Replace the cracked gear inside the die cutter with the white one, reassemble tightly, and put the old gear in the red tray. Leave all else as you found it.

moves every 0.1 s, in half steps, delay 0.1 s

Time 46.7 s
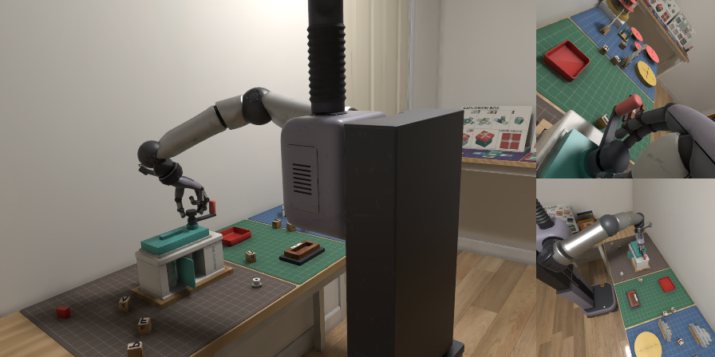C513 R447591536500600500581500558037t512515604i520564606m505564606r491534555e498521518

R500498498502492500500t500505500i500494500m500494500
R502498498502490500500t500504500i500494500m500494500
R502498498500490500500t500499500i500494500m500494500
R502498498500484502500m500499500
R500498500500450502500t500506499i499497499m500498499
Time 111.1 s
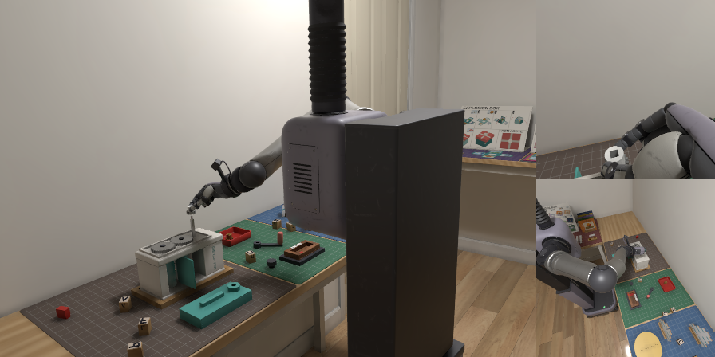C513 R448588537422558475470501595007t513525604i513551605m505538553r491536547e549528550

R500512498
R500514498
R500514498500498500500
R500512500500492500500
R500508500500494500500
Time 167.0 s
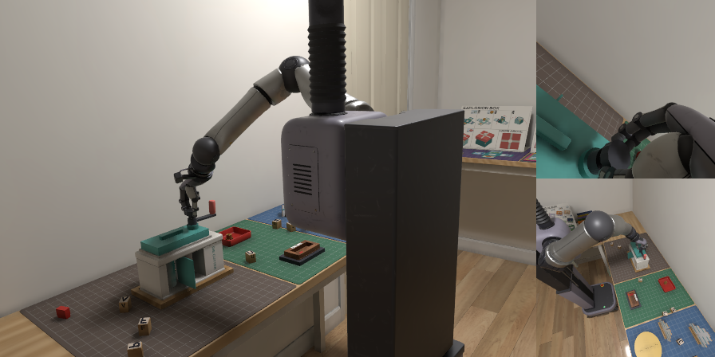C513 R447591537500600499448501586023t512520604i520555605m505556605r492534550e522504531

R502498496502650500500t502516496m500494498r500501498
R502498496502650500500
R503498494502648500500
R503498494500648500500t503516496i499492498r500501499
R503498494500648500500
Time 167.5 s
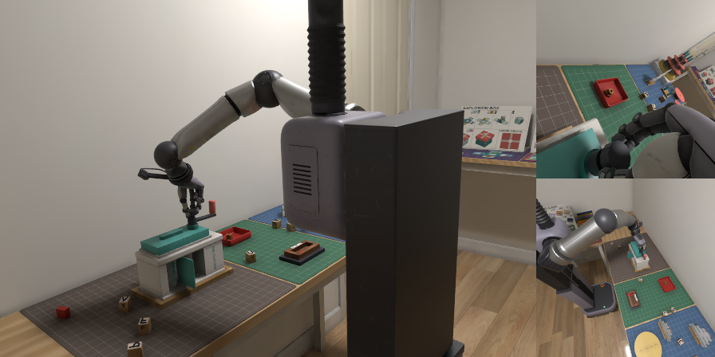C513 R447591537499600500546500589023t512520605i520555605m505556605r492535548e505511521

R503498494500648500500
R501498494500628498500
R501498494500586498500
hold
hold
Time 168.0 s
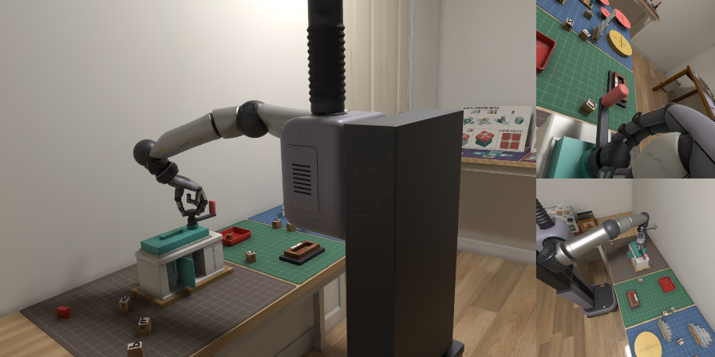C513 R447591536500600500597500524023t513520604i521556606m506556605r492536548e495528516

hold
hold
hold
R500498496500496500500t501509498i499495499m500497499
R500498498500486500500t500501500i500499500m500499500
R500498498500448500500t500499500i500501500m500501500
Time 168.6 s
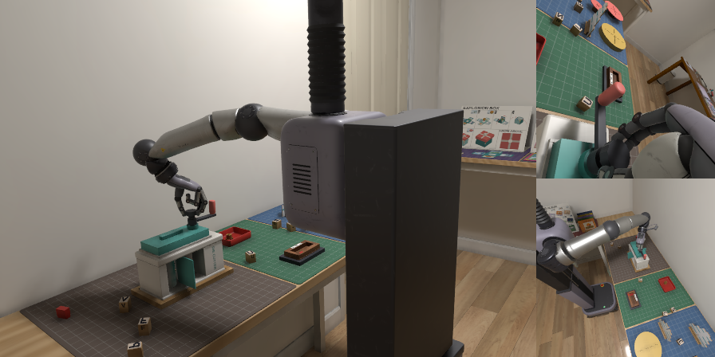C513 R447591536501600500598499521023t513520605i521556606m506556605r492536548e495530515

R502498500500404502500t500497500i500502500m500503500
R500498500500370502500t499496500i500503500m500504500
R502496500500354500500t499494500i500508500m500507500r500499502
R502496498500350500500t499497500i499506500r500499504
R502496498500348500500r500499505
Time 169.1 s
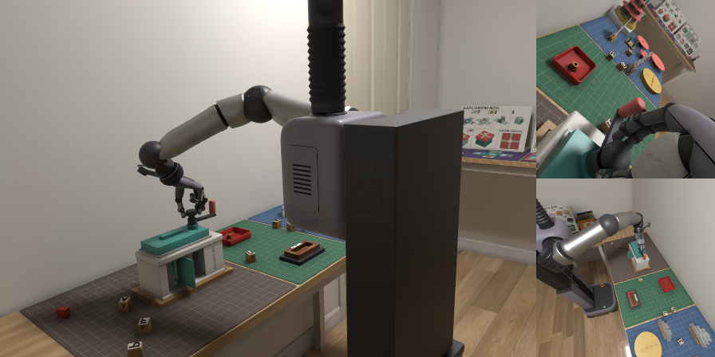C513 R447591536500600500570500572032t513515605i521560606m506561605r492536548e500518519

R500498496500348500500i499501499m500501500r500499505
R500498496500348500500i500500499r500499504
R501498494500348500500
R501498494500348500500
R501500494500348500500r500500501
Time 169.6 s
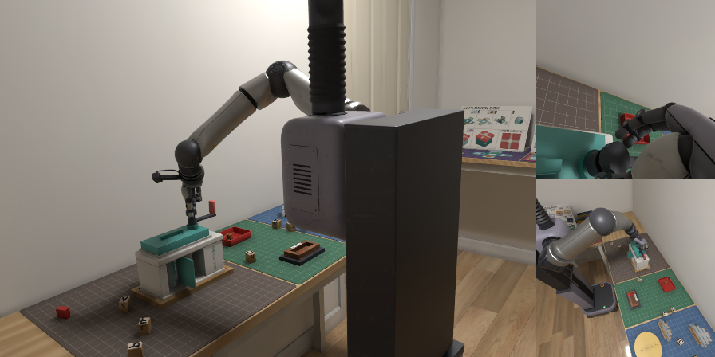C513 R447591537500600500474500597038t513514605i520564605m506564605r492534555e515505528

R501500494500352500500
R502500496500370500500e555494527
R500498498500394500500
R498496500500412502500
R494496501500424504500e537548543
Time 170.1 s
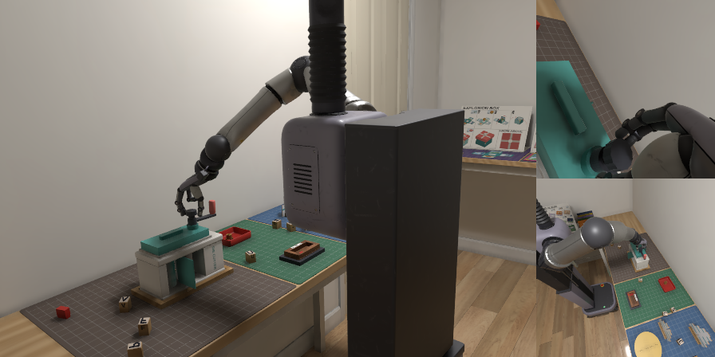C513 R448592536501600500407501536038t513514605i520564605m506564605r492534555e529503535

R496496502500446504500
hold
hold
hold
hold
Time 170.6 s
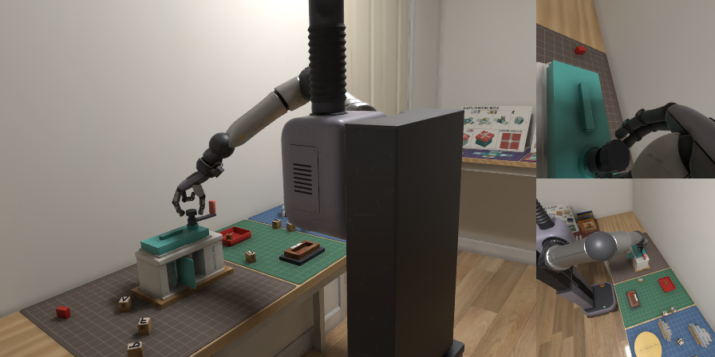C513 R447591536500600499400500502038t513514605i520564605m506564605r492534556e534510541

hold
R502498500502502500500t500505500i500496500m500496500
R502498500502506498500m500495500
R500498498502508498500t500505500i500496500m500495500
R500500496502510498500t500505500i500496500m500495500
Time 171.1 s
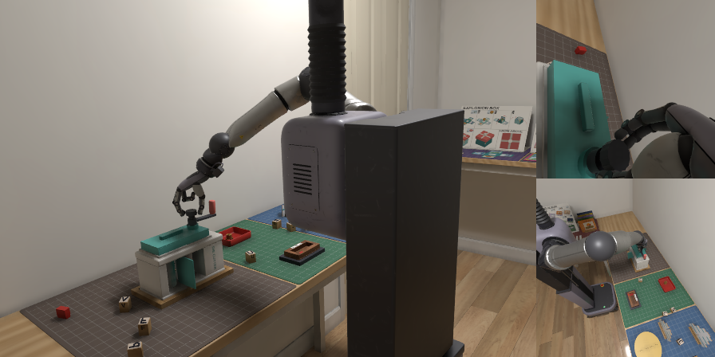C513 R447591537500600500400500503032t513517605i520562605m506561605r492534556e534509541

R500500496500508500500t500505500i500496500m500495500
R500498498500512500500t500500499i500496500m500495500
R500500498500530500500i500496500m500500499e477470473
R500500498500550498500t501506499i499499500m500497499
R500500498500566500500t501513498i499497499m499495498r500500498e470468466
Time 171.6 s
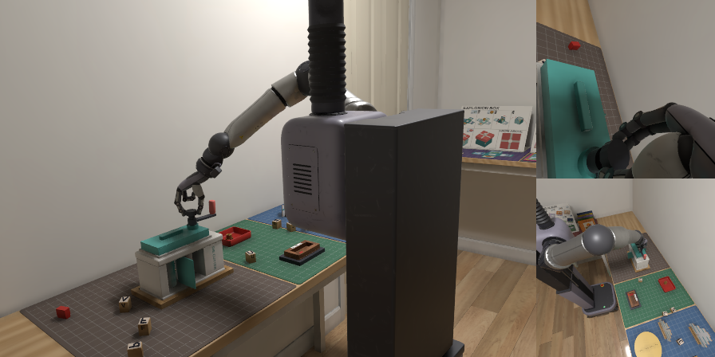C513 R447591536500600500401500511026t512519604i521557605m506557606r492534556e532506538

R502498498502578500500t502515497i499496499m499493498
R500498500502600502500t502511498r500500497
R500498500502622502500
R500498500502640502500t501510498r500500498
R500498500502648502500t500511497r500500498
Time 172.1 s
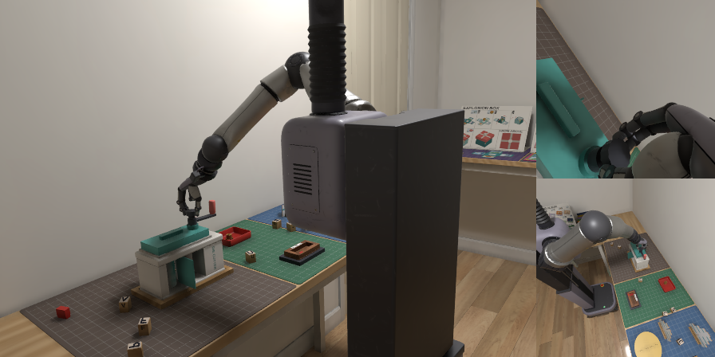C513 R447591536501600500422501562023t513521604i520558605m505557605r492534553e525501531

R500498500502650500500t500513497i499495499r500500498
R502498500500650500500t500515496i499494499m500493498r500500498
R502500498500650500500t501516496i499495499m500494498r500500498
R504500498500650500500r500500498
R504500497500650500500r500501498
